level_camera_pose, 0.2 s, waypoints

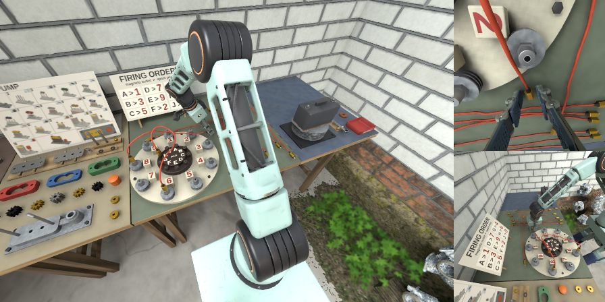R -95 561 623, 30 93 22, -60 0 80, 32. Base. Camera 591, 0 76 65, 100 0 0
R476640406530593522440500580032 B500500500

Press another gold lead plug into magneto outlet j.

R476642406530593522440500580032
